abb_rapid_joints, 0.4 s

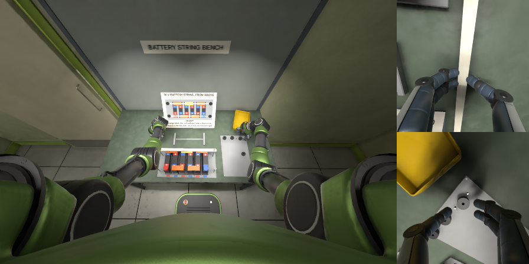R joints 20 19 62 39 -66 104, 588 -341 923, -1 0 -100, -72 -70 0, 40, tips 0 -29 145, 12 28 147, -12 28 147. L joints 3 27 40 -43 -71 -78, 593 317 882, 0 0 -100, 2 100 0, 12, tips 0 15 144, 12 -14 147, -12 -14 146. Torso joints 845. Base. Head 0 60. Camera 102 0 1834, 50 0 -87, 0 -100 0
T_ROB_R: MoveAbsJ [20.4,18.5,61.7,39.2,-66.4,103.7], vmax, fine, tool0;
T_ROB_R: g_MoveTo 39.5;
T_ROB_R: Set_thumb [0.0,-28.8,145.1];
T_ROB_R: Set_index [11.5,27.9,146.6];
T_ROB_R: Set_middle [-11.5,27.7,146.9];
T_ROB_L: MoveAbsJ [2.9,27.3,40.5,-42.9,-70.6,-77.7], vmax, fine, tool0;
T_ROB_L: g_MoveTo 11.7;
T_ROB_L: Set_thumb [0.0,14.5,144.4];
T_ROB_L: Set_index [11.5,-14.2,146.6];
T_ROB_L: Set_middle [-11.5,-14.3,146.5];
Set_torso [845.2];
Set_base [0.0,0.0,0.0];
Set_head [-0.1,60.0];

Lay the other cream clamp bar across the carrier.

T_ROB_R: MoveAbsJ [20.4,18.6,61.6,39.2,-66.4,103.7], vmax, fine, tool0;
T_ROB_R: g_MoveTo 39.2;
T_ROB_R: Set_thumb [0.0,-28.6,145.1];
T_ROB_R: Set_index [11.5,28.4,146.6];
T_ROB_R: Set_middle [-11.5,27.0,146.8];
T_ROB_L: MoveAbsJ [2.8,23.4,53.2,-41.2,-77.1,-83.7], vmax, fine, tool0;
T_ROB_L: g_MoveTo 0.3;
T_ROB_L: Set_thumb [0.0,-9.1,132.2];
T_ROB_L: Set_index [11.5,6.2,137.3];
T_ROB_L: Set_middle [-11.5,6.2,137.1];
Set_base [0.1,0.2,0.0];
